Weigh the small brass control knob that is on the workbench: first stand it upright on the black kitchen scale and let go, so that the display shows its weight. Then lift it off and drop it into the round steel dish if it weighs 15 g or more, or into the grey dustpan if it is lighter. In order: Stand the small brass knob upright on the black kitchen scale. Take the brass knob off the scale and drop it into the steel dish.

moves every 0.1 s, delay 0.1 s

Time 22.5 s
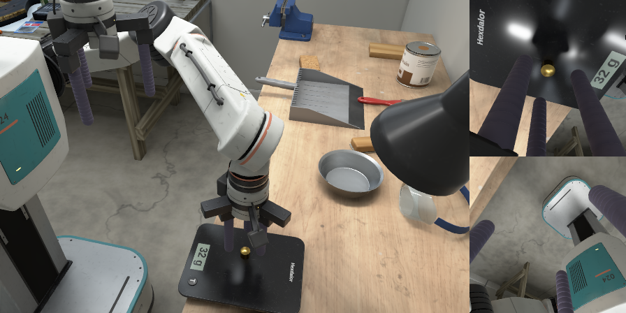C540 R450582387500600500477500403116e384543320 L507645365500600500407500463050e461579452

hold
L499508501
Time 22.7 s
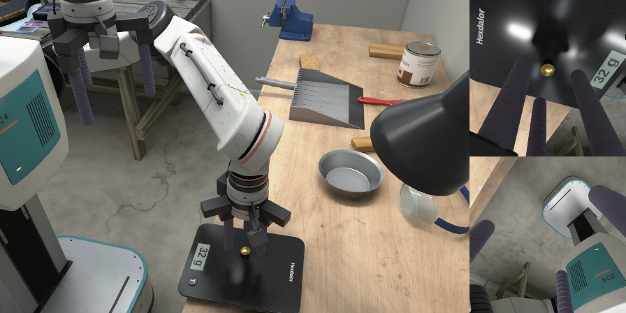C540 R450582388500600500477500403116e384543320 L506645365500600500407500463050e461579452

L499517502
L499518502
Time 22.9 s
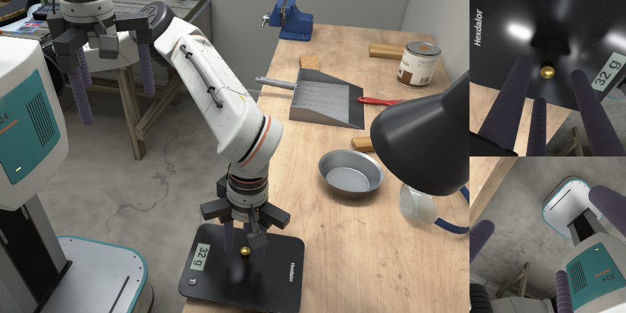C540 R450582388500600500477500403116e384543320 L506648365500600500407500463050e461579452

L500512502
L499505501
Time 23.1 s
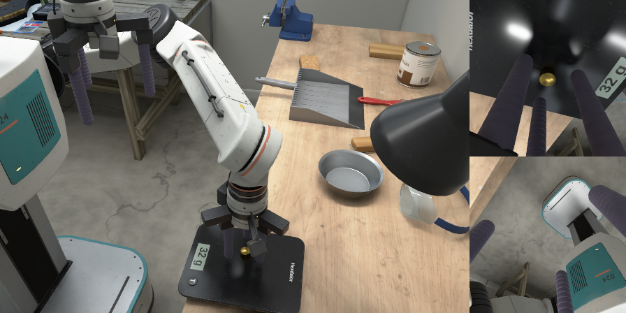C540 R450582387500600500477500403116e384543320 L507652365500600500407500463050e462581453

L499500501
Le502506499
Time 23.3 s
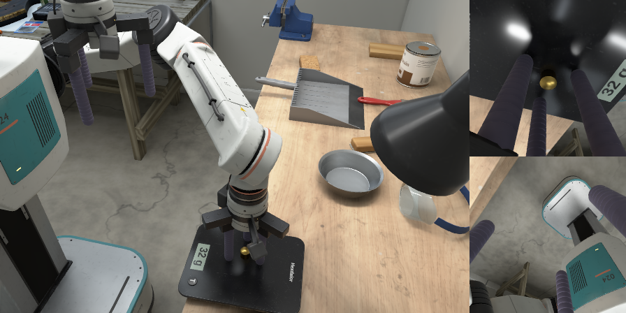C540 R450582388500600500477500403116e384543320 L507652365500600500407500463050e462581453

hold
hold
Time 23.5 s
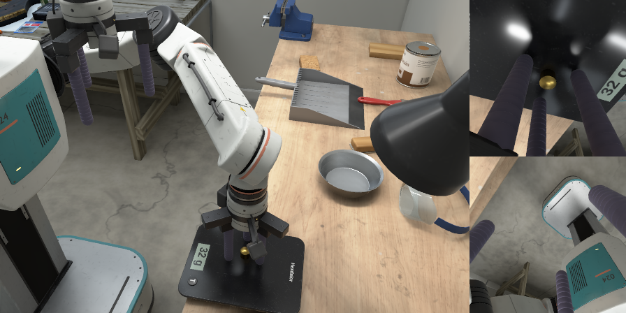C540 R450581387500600500477500403116e384543320 L507652365500600500407500463050e462582453

L499499501500500500461
hold
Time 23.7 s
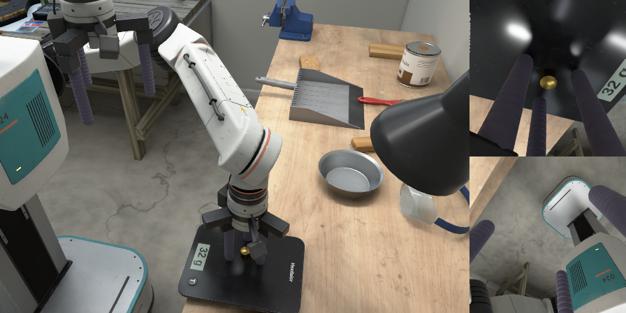C540 R450582388500600500477500403116e384543320 L507652365500600500407500463050e462582453

hold
hold
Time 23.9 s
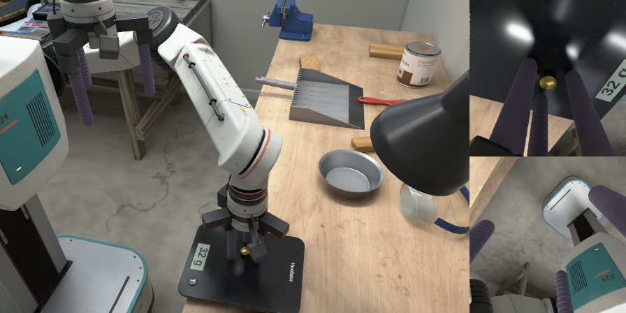C540 R450582387500600500477500403116e384543320 L507652365500600500407500463026e462582453

hold
hold
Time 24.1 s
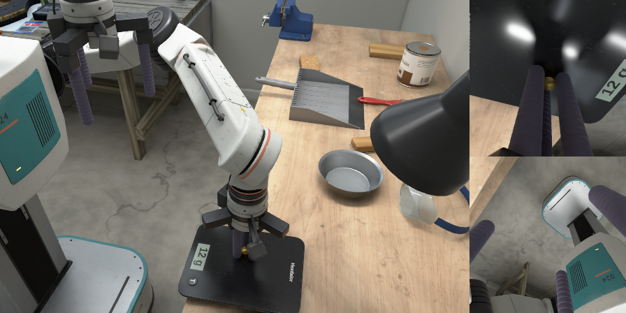C540 R450582387500600500477500403116e384543320 L507652365500600500407500463017e462582453

L499497502499499500493
L499489501499497499504
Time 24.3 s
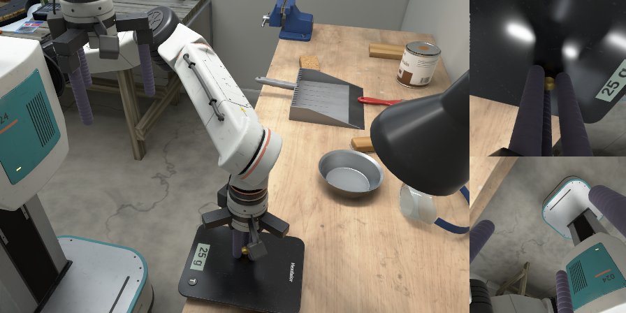C540 R450582387500600500477500403116e384543320 L507652365500600500407500463017e462582453

L501479502498494498500
L507472508497491497500
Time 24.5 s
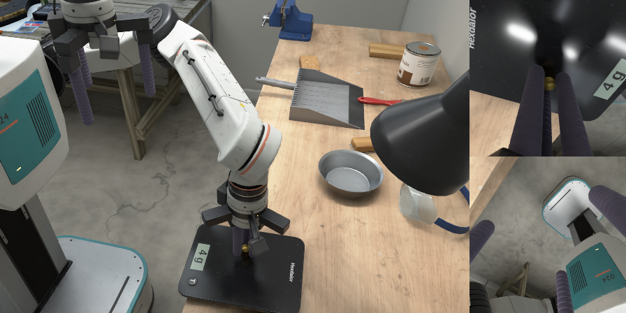C540 R450582388500600500477500403116e384543320 L507649365501600499408500460017e462581454

L516469516497488497500
L526476526496487497500e505492521
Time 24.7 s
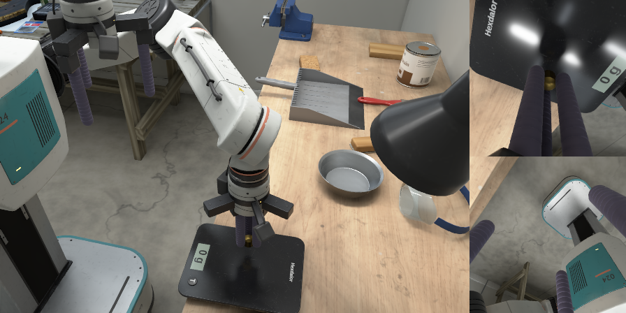C540 R450582387500600500477500403116e384543320 L509643367504600497412502453017e461577456

L534486533496488497500
L538494536496488497500
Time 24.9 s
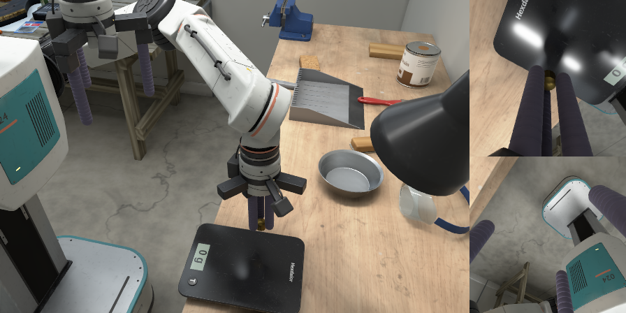C540 R450581387500600500477500403116e384543320 L516638373506600494417502444017e462574461

L538497536497488496500
L537499536497488496500e508504522
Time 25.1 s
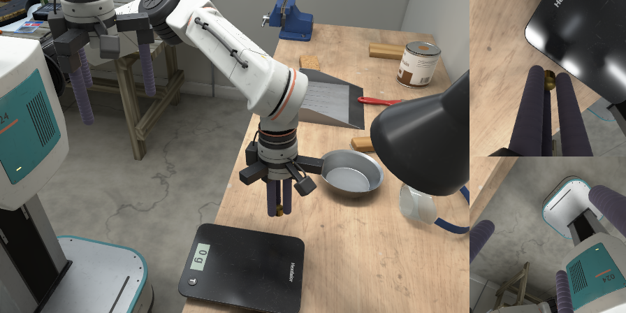C540 R450582388500600500477500403116e384543320 L525638381509599492423502436017e464573467

L537498536496488496500e508506522
L538499536496488496500e507506519
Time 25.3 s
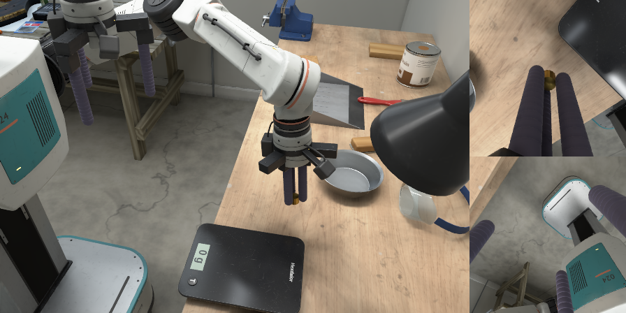C540 R450582387500600500477500403116e384543320 L533638389513599491429503429017e465573472

L538499536497488496500e505507516
L538499536497488496500e505508513
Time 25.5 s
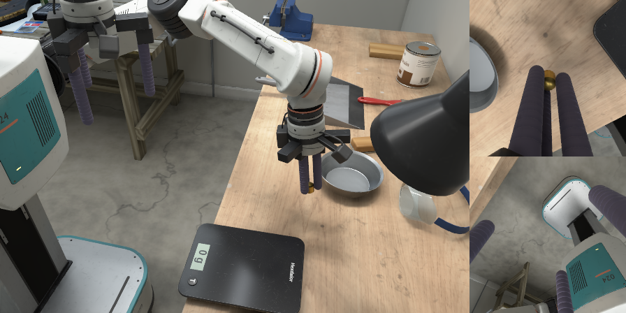C540 R450581388500600500477500403116e384543320 L542638397516598489436502423017e467574477

L537499536497488496500e504508512
L536498535496488496500e505508510
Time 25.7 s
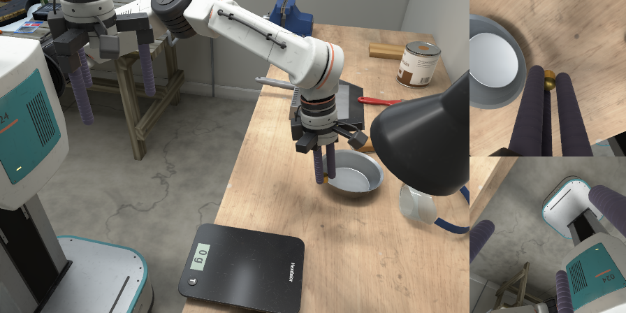C540 R450582388500600500477500403116e384543320 L551638404520597489444502417017e468575481

L533499532496488496500e504509508
L528501527497487496500e503509505
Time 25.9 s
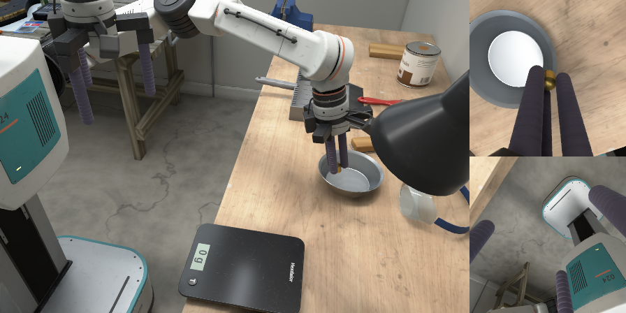C540 R450582388500600500477500403116e384543320 L559638412524596487452500412017e469577484

L523503522497488496500
L515506515497490496500
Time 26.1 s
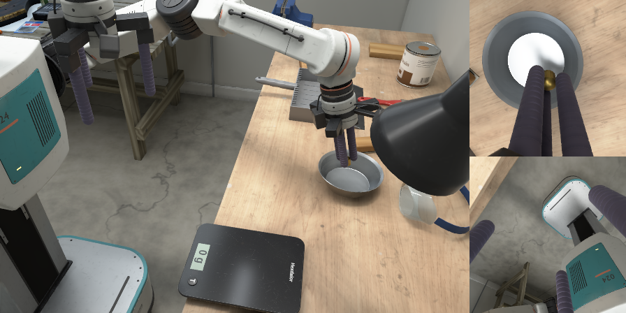C540 R450582388500600500477500403116e384543320 L565638418527595488461499408017e469578485

L508508509498492497500
L503504504499496498500
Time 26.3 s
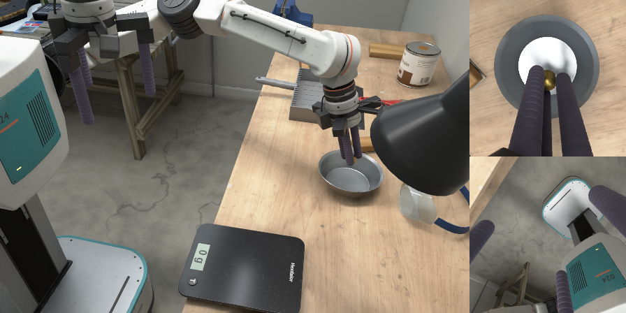C540 R450582388500600500477500403116e384543320 L569641420531594488467498405017e470579487

hold
hold
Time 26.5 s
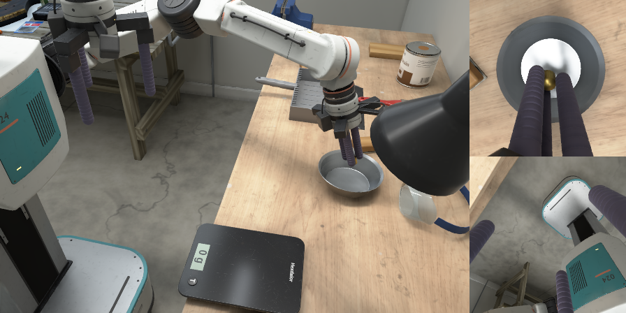C540 R450582388500600500477500403116e384543320 L569641421532594488470498405017e470579488

L498499500
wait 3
L498499500
hold
hold
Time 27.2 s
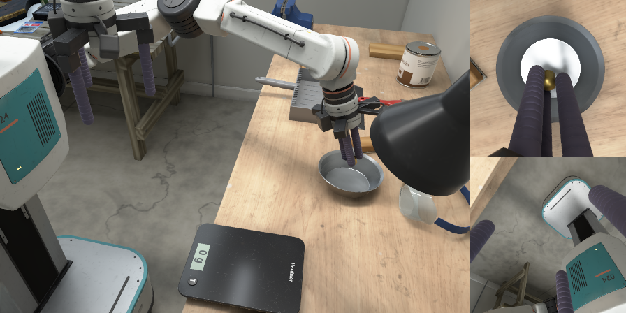C540 R450582388500600500477500403116e384543320 L569641421532594488469498405017e470579488

hold
L499508500
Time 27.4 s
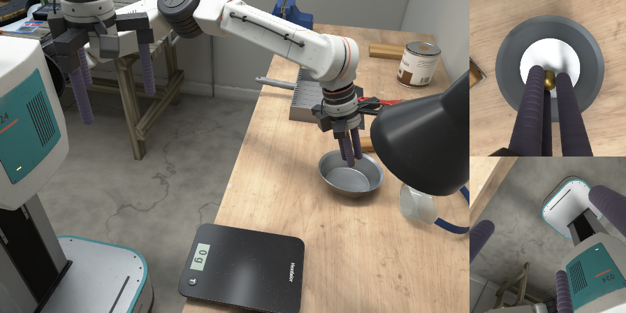C540 R450582388500600500477500403116e384543320 L569641421532594488469498405017e470578488

L499517500
L499521500
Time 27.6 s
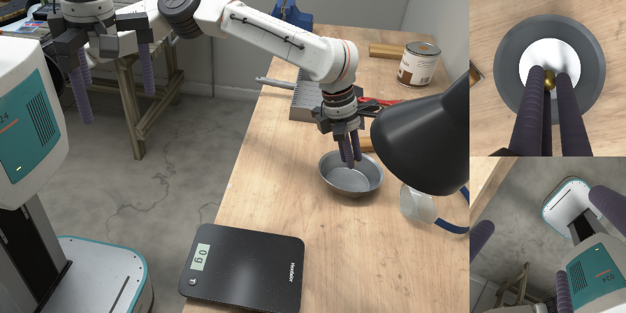C540 R450581388500600500477500403116e384543320 L569644421532594488469498405017e470579488

L499519501
L498516501
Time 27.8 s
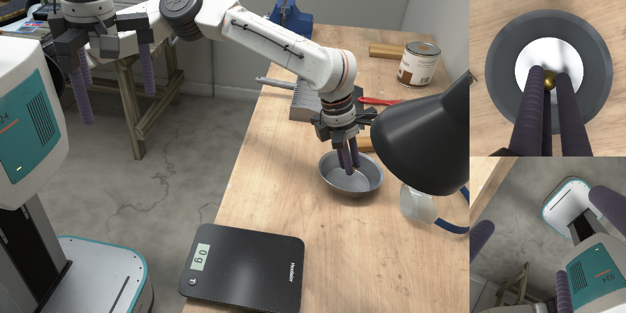C540 R450582388500600500477500403116e384543320 L569649420532594488469498405017e470580488

L498511501
L499504501
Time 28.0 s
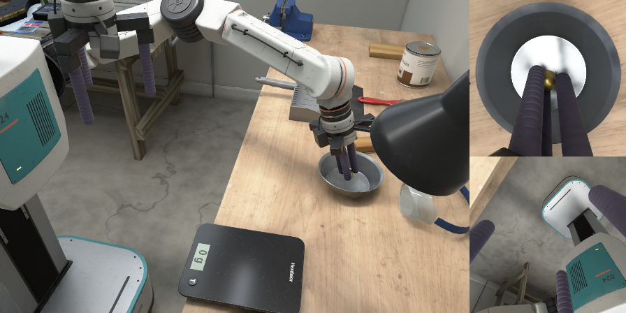C540 R450582388500600500477500403116e384543320 L569652421532594488469498405017e471582489

L499500500
hold
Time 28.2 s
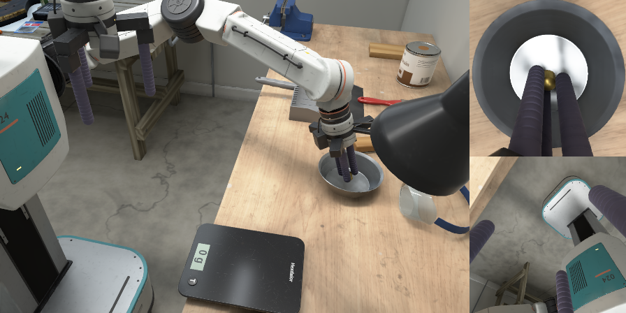C540 R450582388500600500477500403116e384543320 L569653421532594488469498405017e471582489

hold
L499498501500500500523
hold
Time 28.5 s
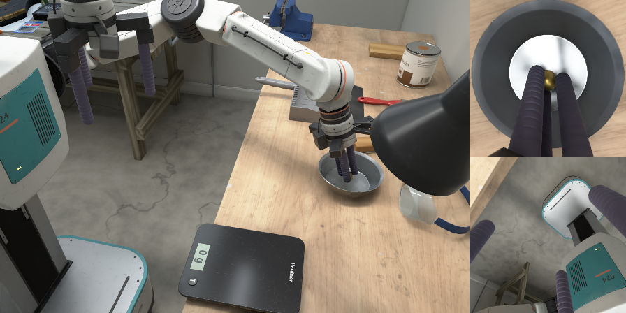C540 R450582388500600500477500403116e384543320 L569653420532594488469498405017e471582488

hold
hold
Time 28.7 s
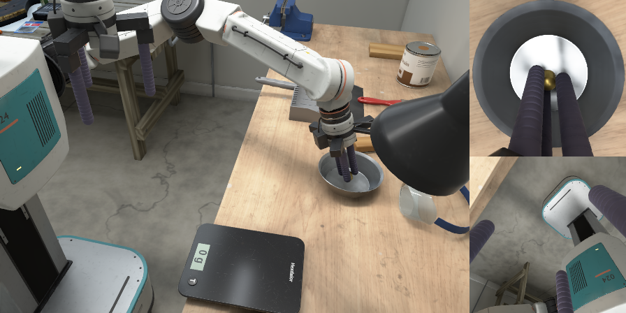C540 R450582388500600500477500403116e384543320 L569653421532594488469498405022e471582488

L499498500
L498490501e501502499
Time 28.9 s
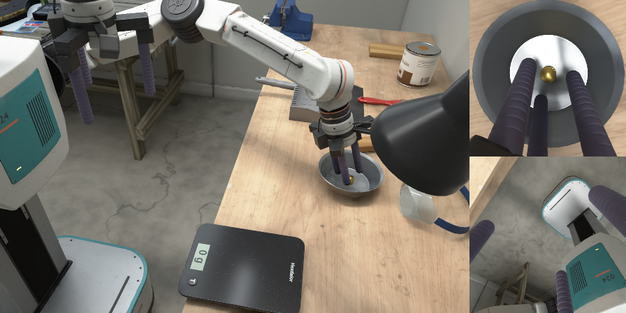C540 R450582388500600500477500403116e384543320 L569653421532594488469498405040e471582488

L496479501e499498500
L494469503
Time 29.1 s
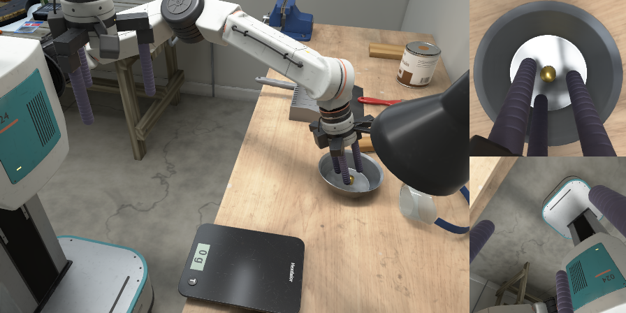C540 R450582388500600500477500403116e384542320 L569652420532594488469498405040e471582489

L492463503
L488459504
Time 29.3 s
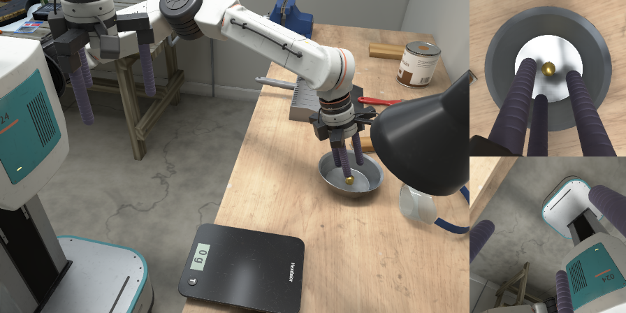C540 R450582388500600500477500403116e384543320 L568645421532594488469498405040e470579490

L485460506
L485466506e493486508
